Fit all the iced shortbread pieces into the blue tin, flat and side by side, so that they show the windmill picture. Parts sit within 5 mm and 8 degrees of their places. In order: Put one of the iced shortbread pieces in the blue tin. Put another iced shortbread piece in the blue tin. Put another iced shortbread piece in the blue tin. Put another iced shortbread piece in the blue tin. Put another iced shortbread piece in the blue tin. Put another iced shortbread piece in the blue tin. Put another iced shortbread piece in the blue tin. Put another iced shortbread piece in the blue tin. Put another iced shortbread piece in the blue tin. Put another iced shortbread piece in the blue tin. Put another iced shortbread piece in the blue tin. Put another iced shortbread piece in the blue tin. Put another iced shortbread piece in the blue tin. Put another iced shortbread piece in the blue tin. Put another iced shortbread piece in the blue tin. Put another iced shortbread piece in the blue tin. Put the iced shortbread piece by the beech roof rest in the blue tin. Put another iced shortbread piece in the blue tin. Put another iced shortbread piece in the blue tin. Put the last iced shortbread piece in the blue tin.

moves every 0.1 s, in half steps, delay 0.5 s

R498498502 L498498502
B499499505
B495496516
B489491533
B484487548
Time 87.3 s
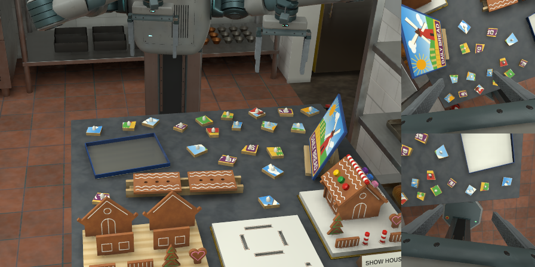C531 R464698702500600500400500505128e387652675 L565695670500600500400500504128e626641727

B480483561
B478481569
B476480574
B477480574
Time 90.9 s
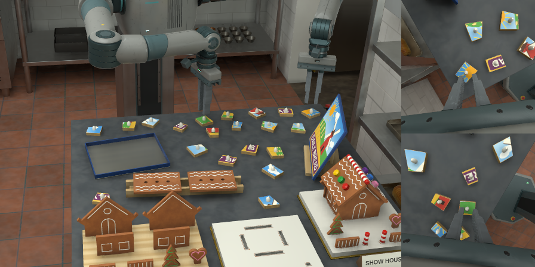C531 R508749698499600500453499588022e430677665 L604749720497599485401500517022e624662811

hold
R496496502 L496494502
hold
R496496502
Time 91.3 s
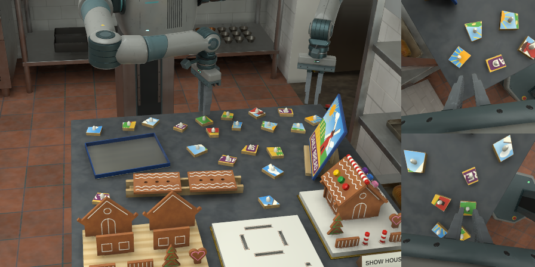C531 R508749698500600500453500589022e430677665 L604749720497599485402500518022e624663812

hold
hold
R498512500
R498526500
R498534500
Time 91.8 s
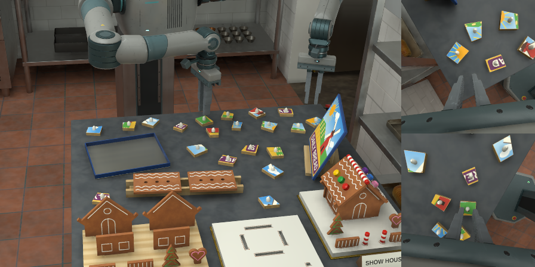C531 R508749698500600500453500588022e430677665 L604749720497599485402500518022e624663812

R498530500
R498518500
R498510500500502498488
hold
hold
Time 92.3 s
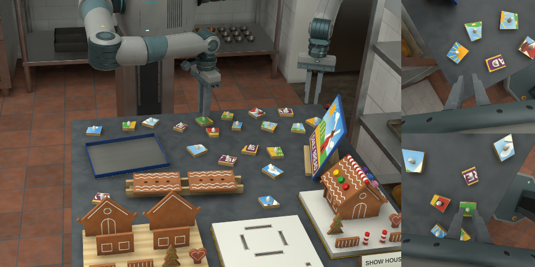C531 R507751698499600500453500588022e430678665 L604749720497599485402500518022e624663812

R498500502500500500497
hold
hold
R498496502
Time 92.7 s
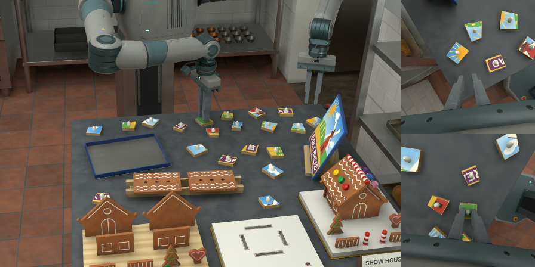C531 R508755698500600500454500589011e430681665 L604749720497599485402500518022e624663812

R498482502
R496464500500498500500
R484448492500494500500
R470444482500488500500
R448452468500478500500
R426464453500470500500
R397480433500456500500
